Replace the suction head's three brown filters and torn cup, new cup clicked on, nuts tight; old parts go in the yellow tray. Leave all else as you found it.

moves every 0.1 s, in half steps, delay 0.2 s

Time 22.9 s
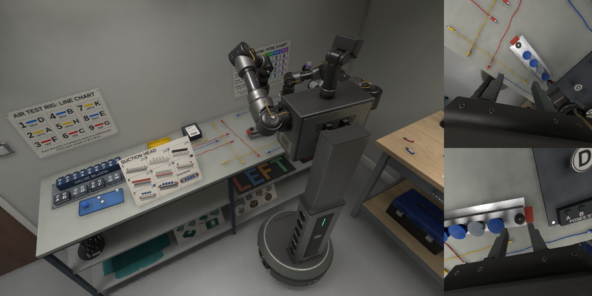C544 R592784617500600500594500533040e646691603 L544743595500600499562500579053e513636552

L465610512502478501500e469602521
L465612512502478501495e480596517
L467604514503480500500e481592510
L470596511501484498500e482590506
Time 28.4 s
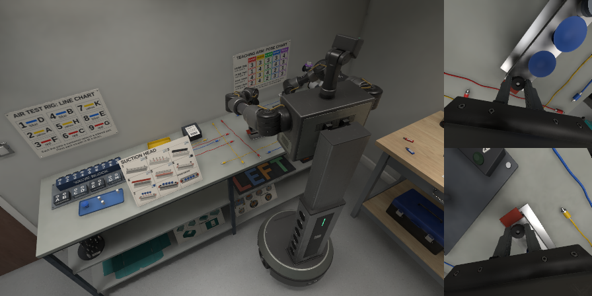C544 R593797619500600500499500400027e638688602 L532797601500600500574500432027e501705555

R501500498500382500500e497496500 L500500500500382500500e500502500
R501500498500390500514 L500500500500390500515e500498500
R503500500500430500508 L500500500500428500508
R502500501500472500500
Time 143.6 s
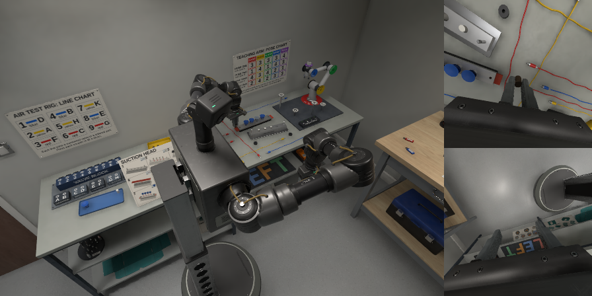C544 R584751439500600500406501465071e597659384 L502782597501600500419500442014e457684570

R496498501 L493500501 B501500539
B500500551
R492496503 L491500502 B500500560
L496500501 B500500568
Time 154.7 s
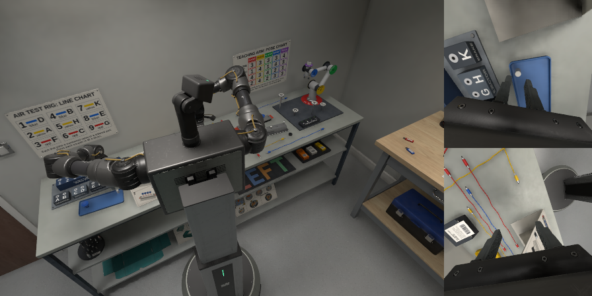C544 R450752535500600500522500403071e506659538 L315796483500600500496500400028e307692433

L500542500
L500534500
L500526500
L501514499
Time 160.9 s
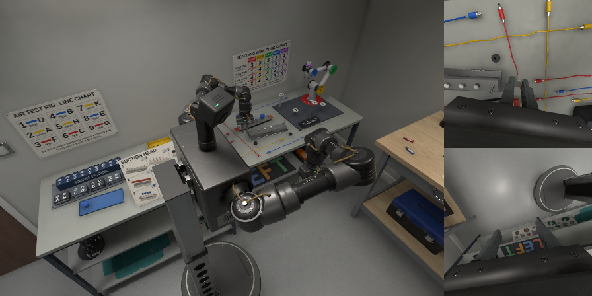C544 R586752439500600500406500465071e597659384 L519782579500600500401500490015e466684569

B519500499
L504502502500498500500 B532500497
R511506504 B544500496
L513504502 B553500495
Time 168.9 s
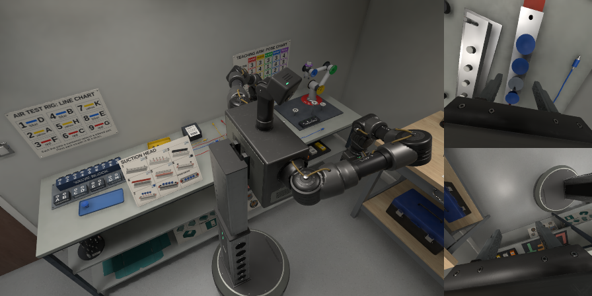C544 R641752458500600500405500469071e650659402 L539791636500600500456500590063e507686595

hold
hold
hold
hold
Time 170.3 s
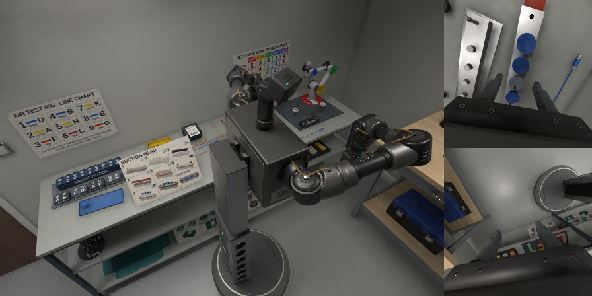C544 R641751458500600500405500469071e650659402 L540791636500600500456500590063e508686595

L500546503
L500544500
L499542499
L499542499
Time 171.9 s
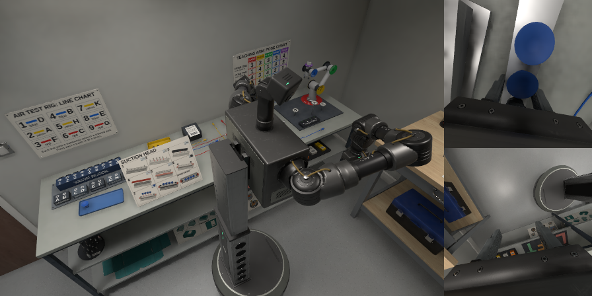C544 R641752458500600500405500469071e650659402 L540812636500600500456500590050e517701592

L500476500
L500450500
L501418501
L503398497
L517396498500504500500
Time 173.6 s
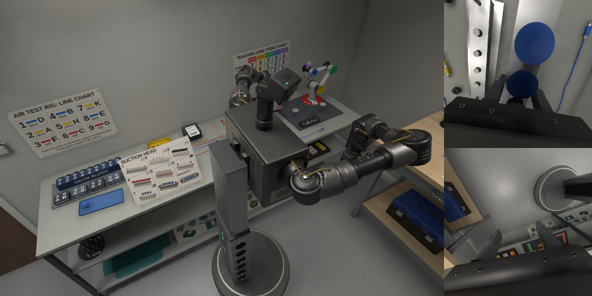C544 R641751458500600500405500469071e650659402 L554786637500600500472500596050e521686594

L500494497
hold
hold
hold
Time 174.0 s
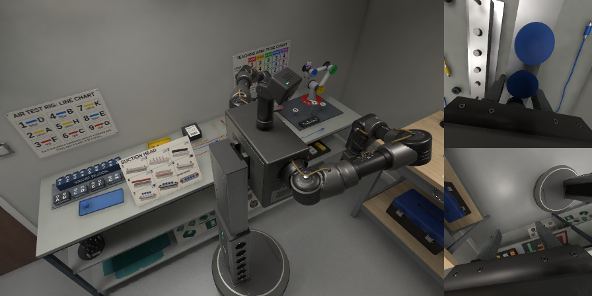C544 R641752458500600500405500469071e650659402 L555786637500600500472500596050e521686594

L506496478
L513496452
L521494426
L524494409
L526496405
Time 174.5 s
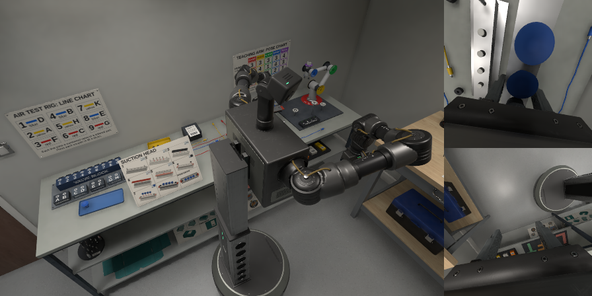C544 R641752459500600500405500469071e650659402 L556787633500600500472500596050e519685594

L526500410
L519510436
L513520461
L503520483
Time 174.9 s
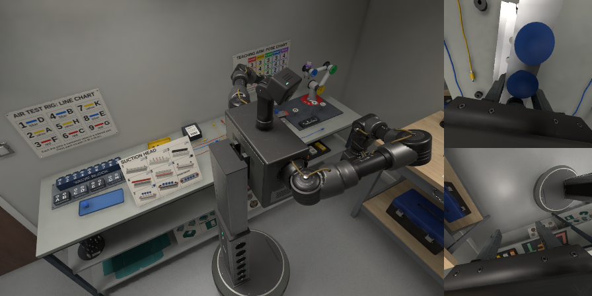C544 R641751458500600500405500469071e649659402 L561787615500600501472499596050e514684595

L500514494
L499506499
L499500499
L499496499
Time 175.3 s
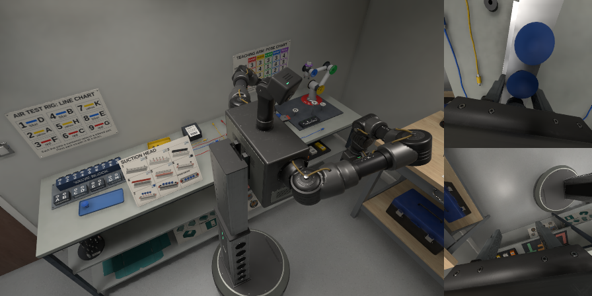C544 R641752458500600500405500469071e650659402 L563792611500600500472500596050e515686595

hold
hold
L499496499
L499500499
L499504499
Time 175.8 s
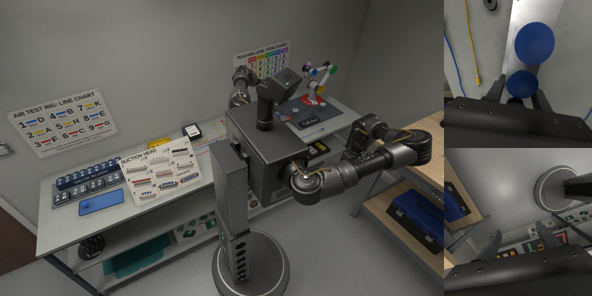C544 R641752458500600500405500469071e650659402 L563793611500600500472500596050e516687595

L500506497
L500506497
L501506499
L500506500
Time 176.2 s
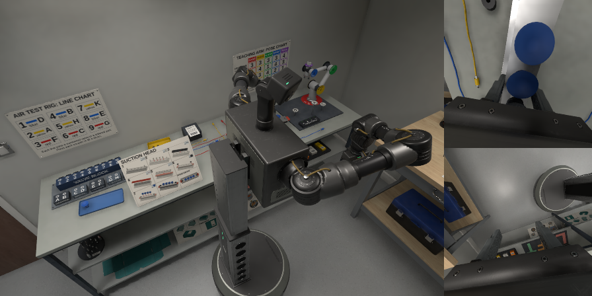C544 R641752458500600500405500469071e650659402 L562794610500600500472500596050e516687594

L500506497
L499506499
L499504499
L499504499
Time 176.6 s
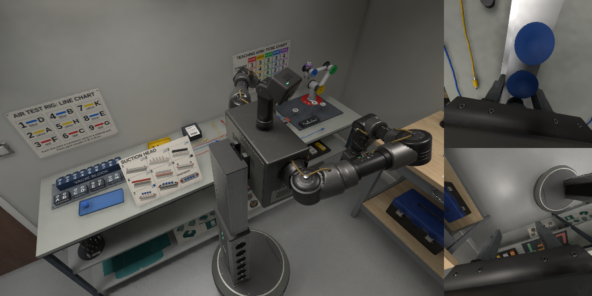C544 R641752458500600500405500469071e649659402 L563797611500600500472500596050e517689594

L500506497
L500508497
L499506499
L500506500
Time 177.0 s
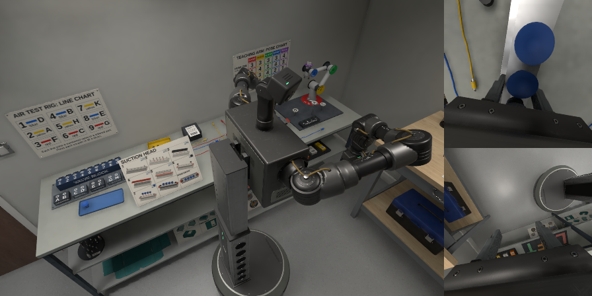C544 R641752458500600500405500469071e649659402 L563799610500600500472500596050e518690594

L501506499
L500506497
L499506499
L499506499
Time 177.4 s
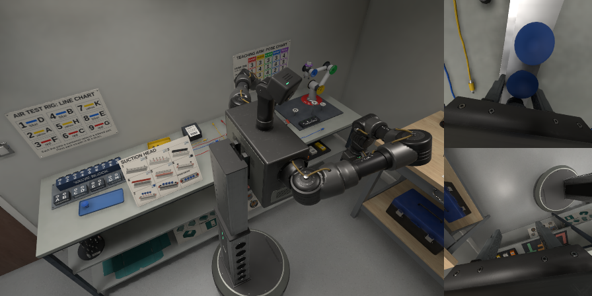C544 R641752458500600500405500469071e649659402 L563802611500600500472500596050e519692594

hold
hold
hold
L500496500
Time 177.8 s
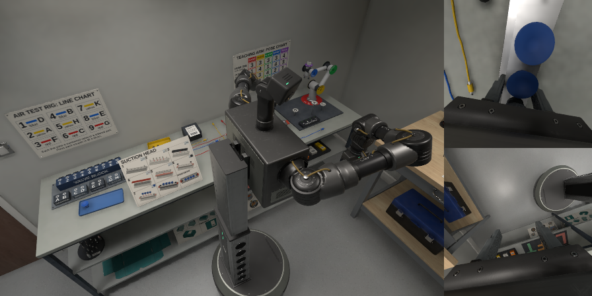C544 R641751458500600500405500469071e650659402 L563803610500600500472500596050e520692593

hold
hold
hold
L500500500500500500515
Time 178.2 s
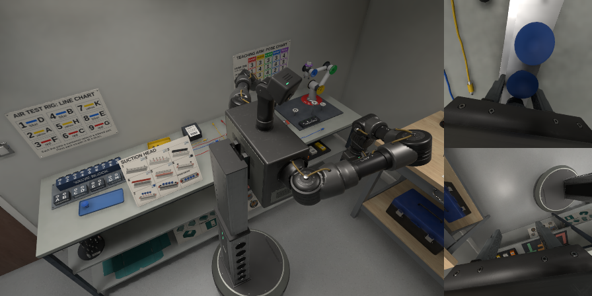C544 R641752458500600500405500469071e650659402 L563803611500600500472500596050e519692594

L500500500500500500514
hold
hold
L500494500
L499474499
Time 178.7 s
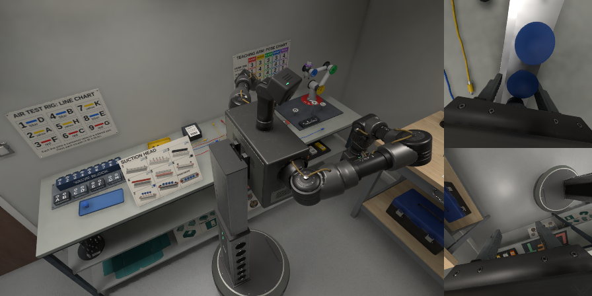C544 R641751458500600500405500469071e649659402 L563803610500600500472500596064e520692593

L500446497
L500416497
L502402487500496500497
L512428454500482500500
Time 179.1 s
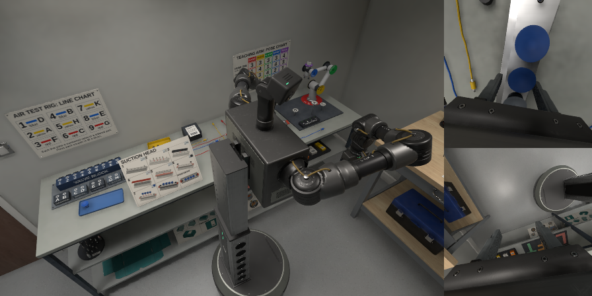C544 R641752458500600500405500469071e650659402 L563798610500600500472500596064e517690594

L524462417499468501500
L532490399500460503496
L535500394500460503493e535502497
L534506389500458500500e547506495
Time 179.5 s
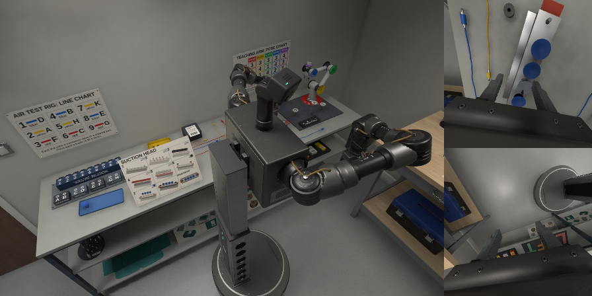C544 R641751458500600500405500469071e650659402 L565783602501600500461500592061e513683595

L532504388500458500496e548508493
L531504386497458500500e563514488
L532506388497458500496e568516485
L534506389500456500500
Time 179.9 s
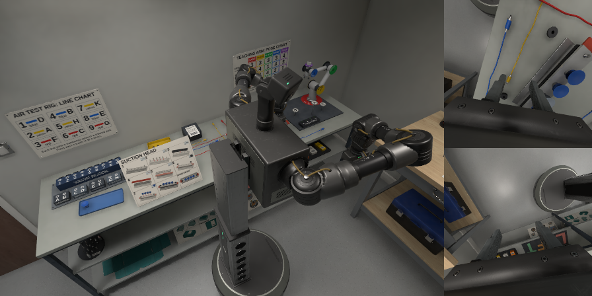C544 R641751458500600500405500469071e650659402 L572784580500600501436499577050e521685594

L534506389500456500497
L532506391500458500500
L532504391499458499496
L529504394499458501500
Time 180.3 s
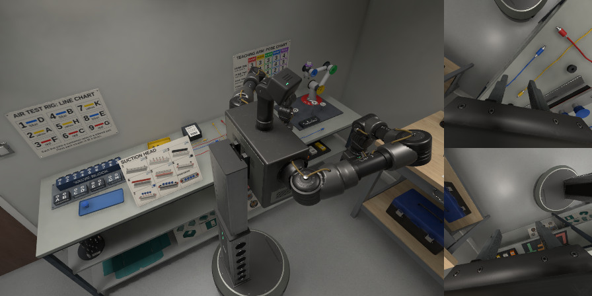C544 R641752458500600500405500469071e649659402 L579785557500600500416500555043e536688590

L529504405499462501500e587512452
L522504427500472500500e572494460
L514502454500482500500e549488471
L505500479e523490487
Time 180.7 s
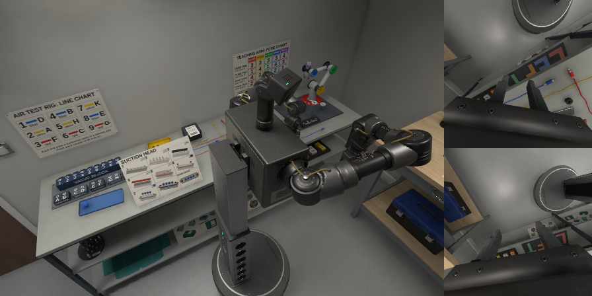C544 R641751458500600500405500469071e649659402 L585786536500600500404500529039e554693582

Le507494496
hold
hold
hold
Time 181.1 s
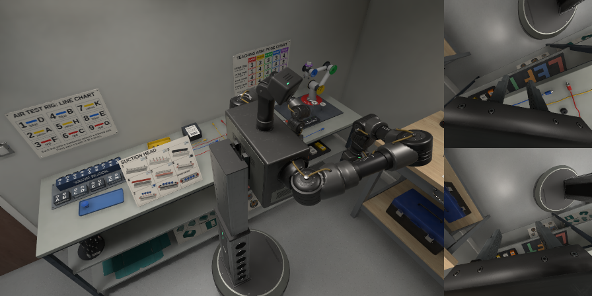C544 R641752458500600500405500469071e650659403 L587786530500600500402500521039e561691578

B503500500
B510500501
B519500502
B529500503
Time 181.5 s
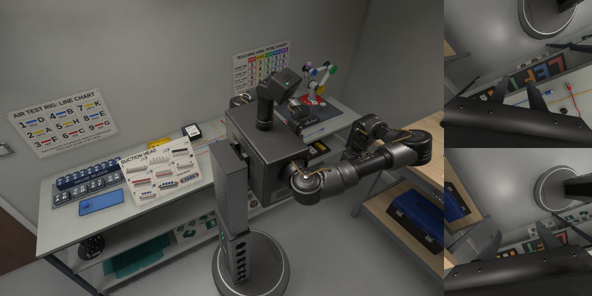C544 R641751458500600500405500469071e650659403 L587786530500600500402500521039e561691578

B538500504
B547500505
B554500506
B560500507
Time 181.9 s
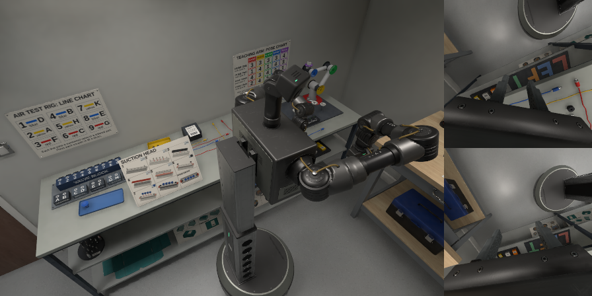C544 R651751464500600500405500468071e660659409 L596786536500600500402500520039e570691583

B564500509
B568501509
B568501509
B569501508
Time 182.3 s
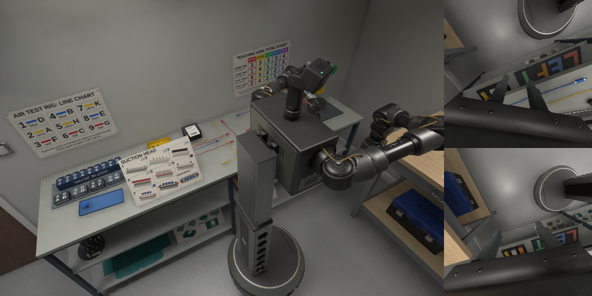C544 R673751476500600500406500466071e683659421 L616786547500600500402500518039e589691594

B568500508
B565500508
B560500508
B555501508
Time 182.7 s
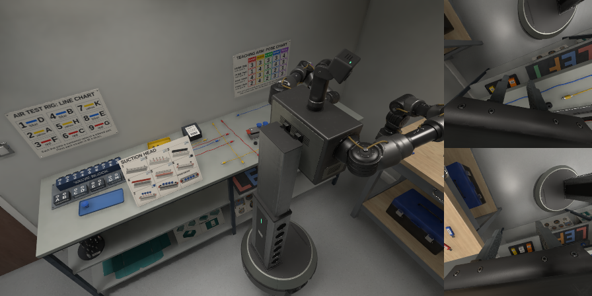C544 R698752493500600500407500464071e709659437 L640786561500600500401500516039e611691607

B548500507
B540500505
B531500503
B521500503
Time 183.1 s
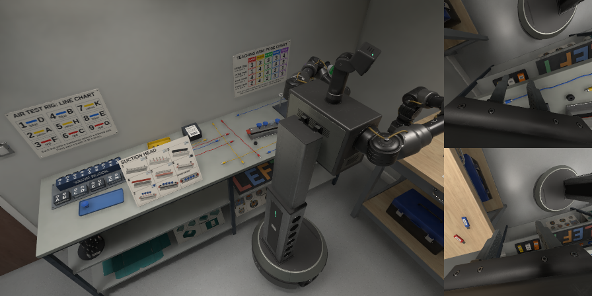C544 R718752506500600500408500462071e730659451 L658786574499600500401499514039e628691619

B511500502
B503500503
B500500508
B499500516
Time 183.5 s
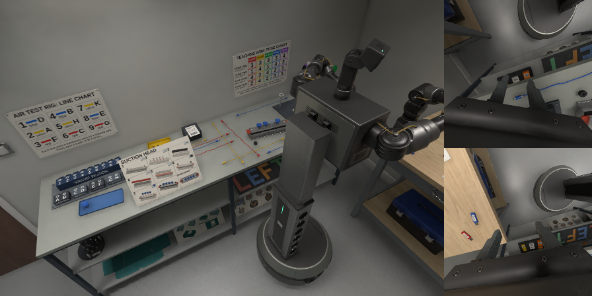C544 R727752511499600500408499461071e739659456 L666787579499600500401499513039e636691624

B499500524
B500500531
R501500504 L500502503500498500500 B500500538
B500500546
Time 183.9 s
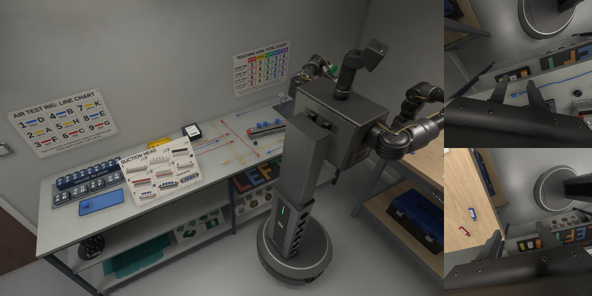C544 R724751516500600500409500458071e740659462 L661786580500600500400500509039e630691625

B500500552
R496498500 L496498500 B500500559
B500500564
B500500570
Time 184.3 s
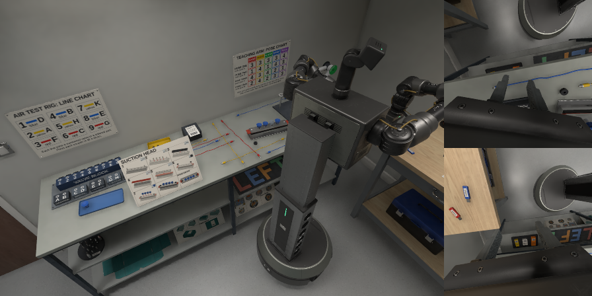C544 R718752531500600500416500446071e740659479 L648786587499600500400499495039e611691627

B500500573
B500500577
B500500582
B500500584
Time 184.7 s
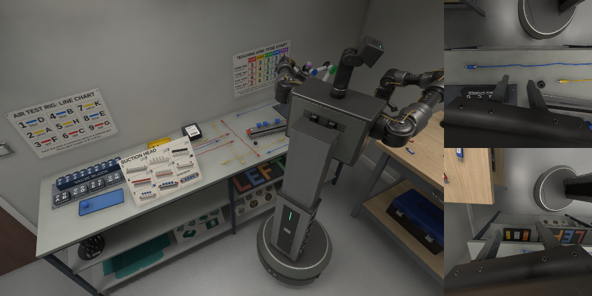C544 R705752552500600500428500431071e737659506 L625786594500600500403499476039e581691625

B500500587
R498500500 B500500586
B500500588
B500500587
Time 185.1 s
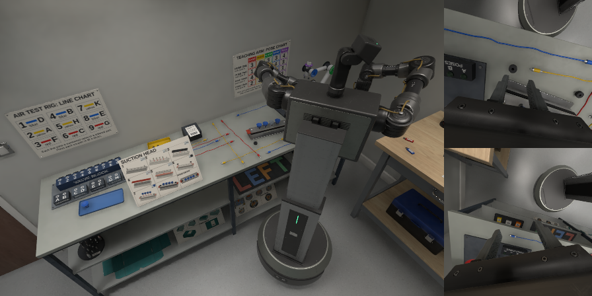C544 R684751574500600500446500416071e726659537 L596786595500600500412500453039e546691615

B500500587
B500500585
B500500583
B500500579
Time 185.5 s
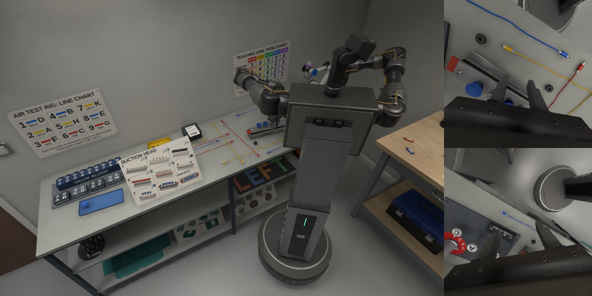C544 R657752591500600500469500405071e707659565 L567786589500600500426500433039e513691596

B500500575
B500500571
B500500566
B500500560
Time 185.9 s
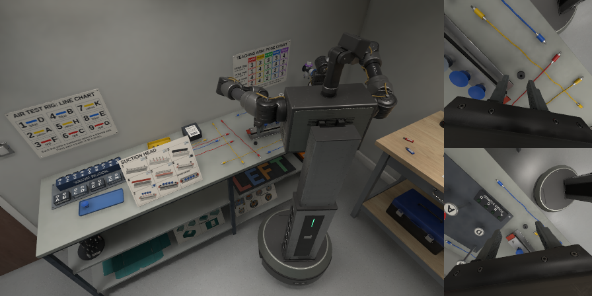C544 R629752600500600500492500400071e684659586 L542786577500600500444500417039e488691571

B500500554
R503500499 B500500548
B500500541
L502500501 B500500533
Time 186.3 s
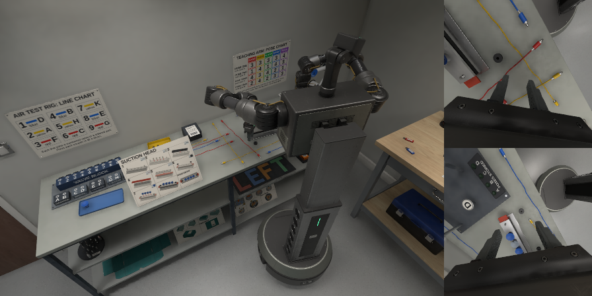C544 R606752602500600500510500400071e663659599 L525786564500600500459500409039e473691549

B500500526
R503500500 B500500518
R504500501 L504500501 B500500510
hold
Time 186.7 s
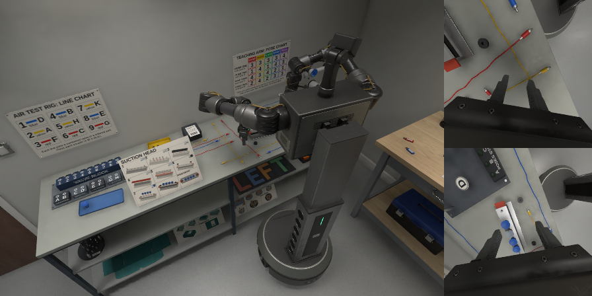C544 R594752602500600500520500402071e650659604 L516786556500600500469500405039e466691535

hold
L500498500
hold
hold
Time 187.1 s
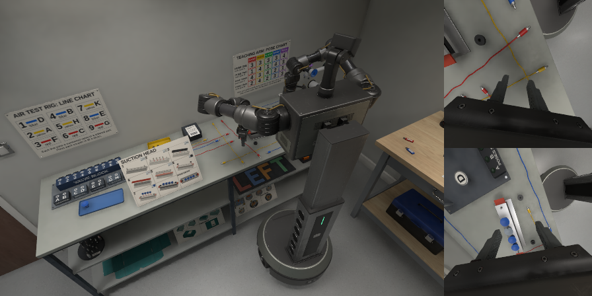C544 R592752602500600500522500402071e648659605 L515786555500600500470500404039e465691533

hold
hold
hold
R507524498500500500495 L520500520500484500500
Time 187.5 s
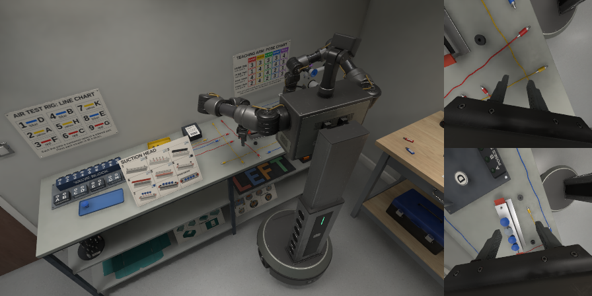C544 R592752602500600500522500402071e648659605 L515786554500600500470500404039e465691533

R511550497500500500488 L538500542500466500500
R517578496 L559500566500446500500
R521592497500498500489 L571502579500436500500
R524602494 L577506585500428500500e585502570
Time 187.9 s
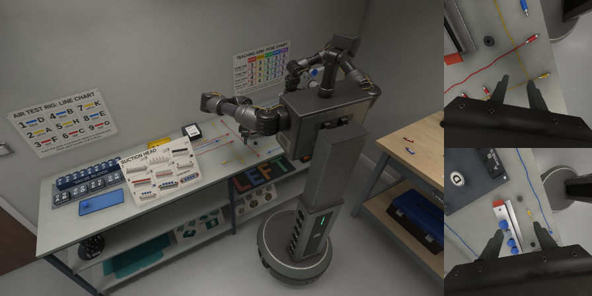C544 R593758601500600500522500402059e649662606 L520786560500600500485500401039e469691537

R525604493500500500493 L573516581501428501500e585496564
R522602493501500501500 L552542559501450501500
R521600492501500501495 L530568532500476500500
R519592493 L511564512
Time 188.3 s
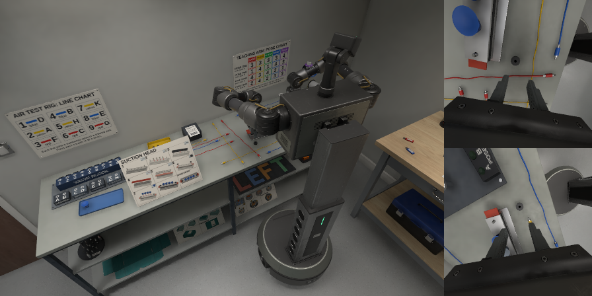C544 R598779600500600499522499403045e649676607 L535789577500600500534500406039e485692550

R517582493500498500500 L501542501
R512558495 L499520499
R508536497
R504514498
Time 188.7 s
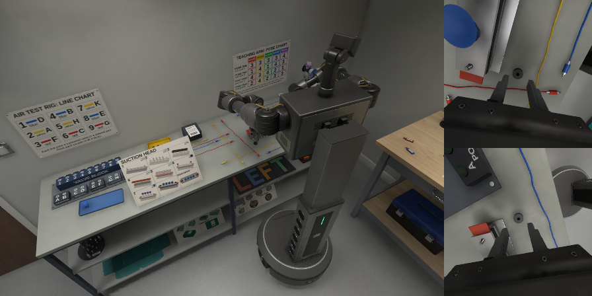C544 R602797599500600500523500403040e651691606 L537800579500600499539499408039e492700553

R501504499500500500497
R499500499500500500497
hold
R500500500
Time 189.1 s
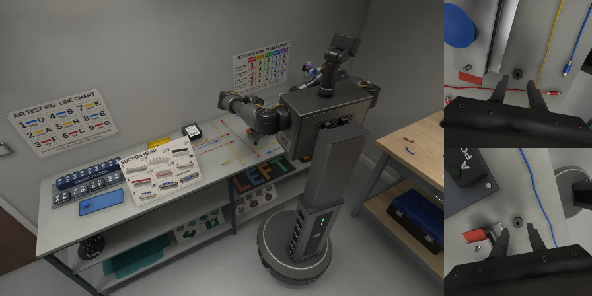C544 R602800599500600500523500403037e651694606 L537800579500600500539500408039e492701553

hold
hold
hold
hold
L499500499
